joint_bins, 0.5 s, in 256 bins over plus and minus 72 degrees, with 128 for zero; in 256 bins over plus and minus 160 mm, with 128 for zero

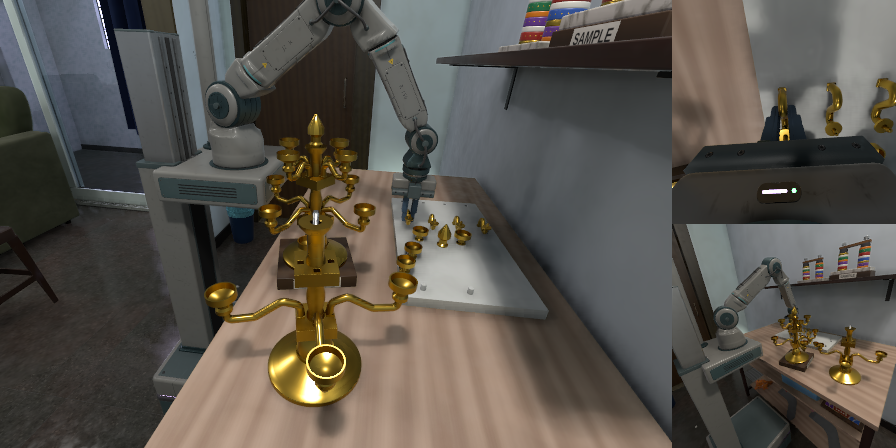R joints 17 47 15 105 -15 30 -84, 557 -32 49, -1 6 -100, 100 1 -1, 11. Torso joints 576. Base. Camera 439 -885 439, -9 89 -45, 99 12 3

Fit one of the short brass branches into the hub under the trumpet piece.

139 115 134 128 131 142 119 1 128 128 128 128
